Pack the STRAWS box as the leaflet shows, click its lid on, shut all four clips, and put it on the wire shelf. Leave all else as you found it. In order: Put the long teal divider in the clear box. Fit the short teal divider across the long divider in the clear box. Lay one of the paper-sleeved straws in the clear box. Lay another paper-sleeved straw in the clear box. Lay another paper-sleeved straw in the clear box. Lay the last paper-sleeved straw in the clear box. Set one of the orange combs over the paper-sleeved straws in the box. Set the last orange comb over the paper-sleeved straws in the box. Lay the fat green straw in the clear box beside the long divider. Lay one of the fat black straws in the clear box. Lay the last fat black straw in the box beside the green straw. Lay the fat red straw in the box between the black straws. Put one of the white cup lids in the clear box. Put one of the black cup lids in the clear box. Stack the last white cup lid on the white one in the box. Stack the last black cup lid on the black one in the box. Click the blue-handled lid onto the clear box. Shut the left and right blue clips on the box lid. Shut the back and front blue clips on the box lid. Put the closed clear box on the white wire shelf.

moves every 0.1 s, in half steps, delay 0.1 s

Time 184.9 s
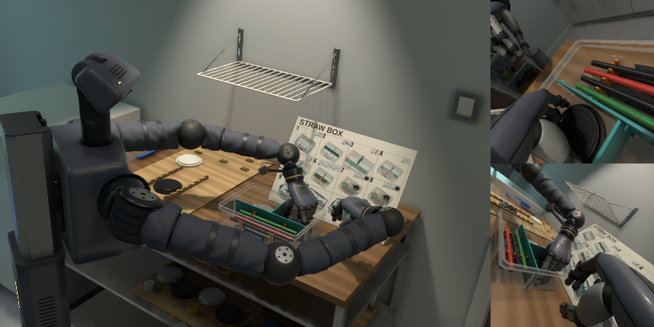C525 R576698577484587547471450581026t515526624i524567625m506567625r490540566l478539559e528677497 L551723612499600500449500586073t514514622i515394624m507457571r490459562l478461557e465665645

Lt501500500m500500503
Lt501499501r500500502
Lm500500502r500500502l501500501
Lr500500502l501500501
hold
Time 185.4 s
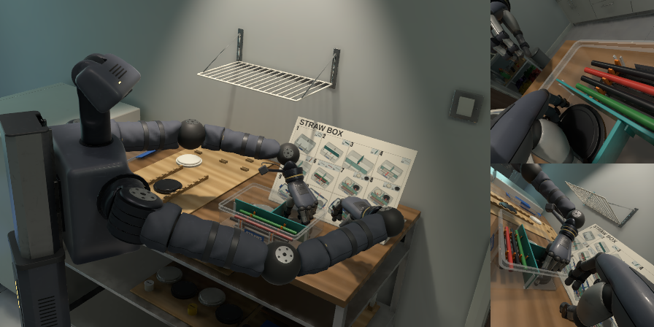C525 R576698577484587547471450581026t515526624i524567625m506567625r490540566l478539559e528677497 L551723612499600500449500586072t515512623i515394624m507457574r490459565l479461559e465665645

Ll500500501
hold
L500496498
L500476498e502480502
L500452500e502468504
Re500496498 L500426502e500458504
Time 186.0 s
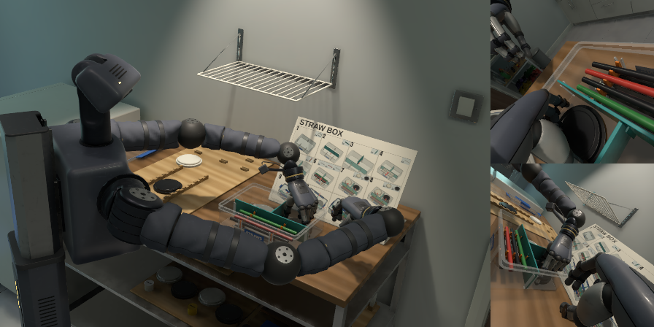C525 R576698577484587547470450581026t515526624i524567625m506567625r490540566l478539559e528677497 L551719612499600500449500586072t515513623i515394624m507457574r490459566l478461560e465662646

L496410504e495452510
L477422524496500500500e476460536
L457446548492500497500
L438474572490500495500
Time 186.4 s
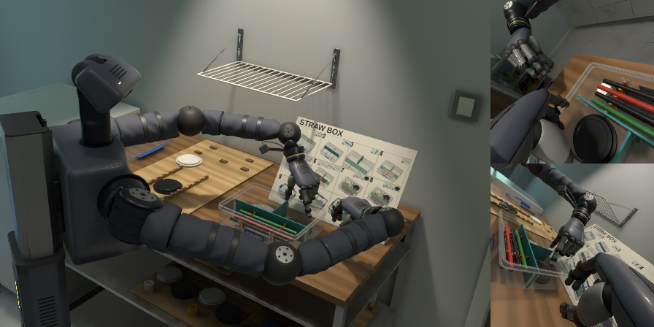C525 R577698577484587547471450581026t515526624i524567625m506567625r490540566l478539559e528677497 L548702615500600498449501586072t515513623i515394624m507457574r490459566l478461560e459653654

L429488583488500495500
L425498582488500495500e415510579
L427502581490500495500
L427500581490500495500
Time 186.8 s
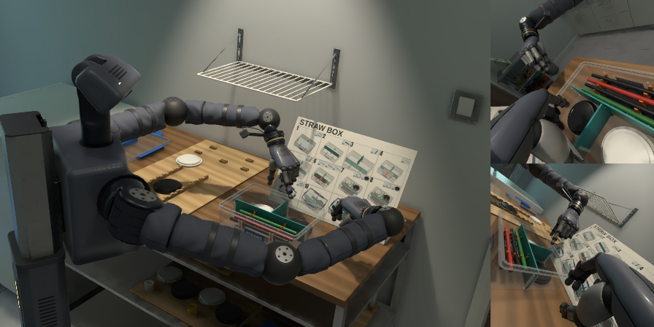C525 R576698577484587547470450581026t515526624i524567625m506567625r490540566l478539559e528677497 L533700633505599491449510586072t515513623i515394624m507457574r490459566l478461560e441655672

L427500583490500495500
L427500585490500495500e419514542
L425502582490502495500e424510534
L427500581490502495500e429514527
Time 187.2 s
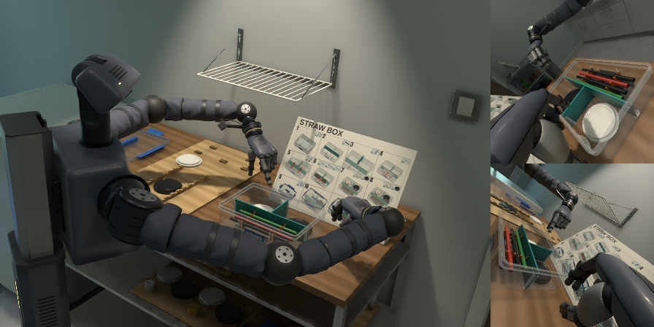C525 R576698577484587547470450581026t515526624i524567625m506567625r490540566l478539559e528677497 L518700651510598484450519585072t515513623i515394624m507457574r490459566l478461560e423659682

L427500581490500497500e433514521
L427500583e440502518
L427502581502500502500e442498512
L429498579506500505500e453496509
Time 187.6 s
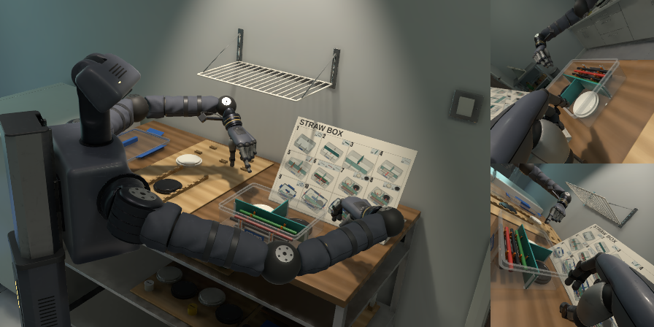C525 R576698577484587547471450582026t515526624i524567625m506567625r490540566l478539559e528677497 L500700671512597480450523584072t515513623i515394624m507457574r490459566l478461560e409661686

L429498579508500505500e459490508
L429500579508500505500e459494504
L429500579508502505500e464494502
L429500579509502507500e470490501
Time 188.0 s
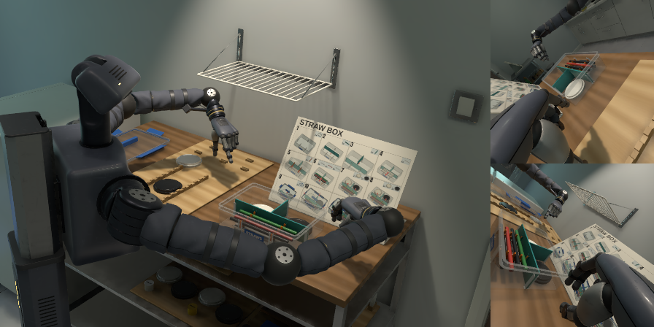C525 R576698577484587547470450581026t515526624i524567625m506567625r490540566l478539559e528676497 L486700687509598484450518585072t515513623i515394624m507457574r490459566l478461560e400659687

L429500579509500507500e476492501
L429498579510500505500e480492502
L429502579510500505500e486492502
L431514577509500507500
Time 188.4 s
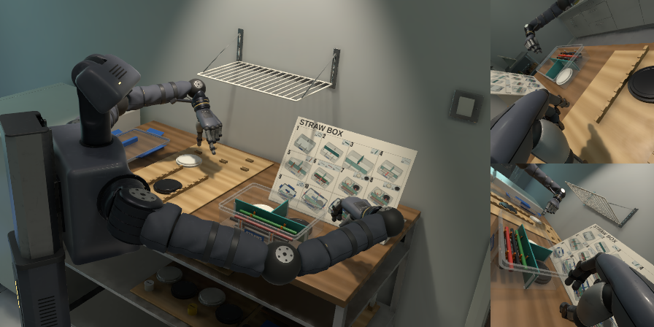C525 R576698577484587547470450581026t515526624i524567625m506567625r490540566l478539559e528677497 L470700705506599491450511586072t515513623i515394624m507457574r490459566l478461560e395657687

L436528572511500507500
L452552555511500507500
L468568535509500507500
L486562517
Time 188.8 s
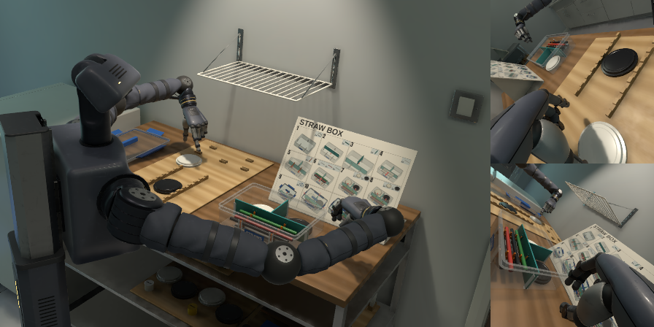C525 R576698577484587547470450581026t515526624i524567625m506567625r490540566l478539559e528677497 L458708719501600498449502586072t515513623i515394624m507457574r490459566l478461560e394660687

L497544506504500502500
L500522500
hold
hold
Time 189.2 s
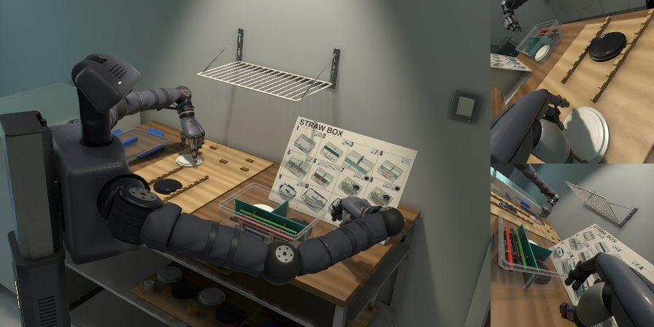C525 R576698577484587547471450581026t515526624i524567625m506567625r490540566l478539559e528677497 L457716720499600500449499586072t515513623i515394624m507457574r490459566l478461560e395662687

hold
L500512498500500498500
L502526498
L500528498
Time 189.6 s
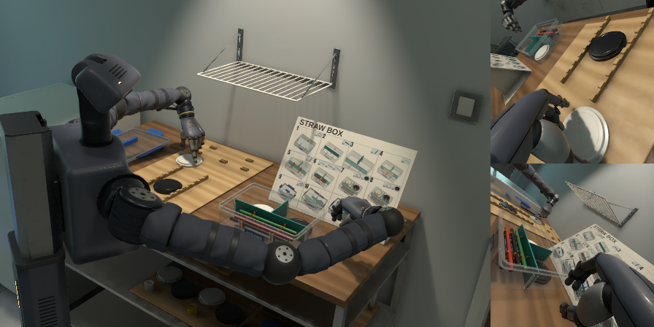C525 R576698577484587547470450581026t515526624i524567625m506567625r490540566l478539559e528677497 L457718720500600500449500586072t515513623i515394624m507457574r490459566l478461560e395663687

L500524500
L500512500
hold
hold
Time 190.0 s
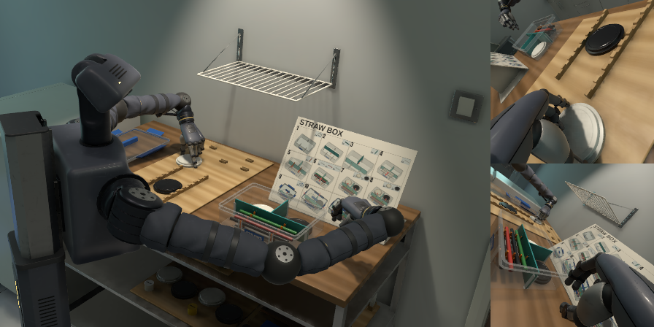C525 R576698577484587547470450581026t515526624i524567625m506567625r490540566l478539559e528677497 L457722720500600500449500586072t515513623i515394624m507457574r490459566l478461560e395664687

L500502500t500491501i500504501
Lt500490502
Lt500490501
Lt500496501i500506502
Lm500500499l500500499
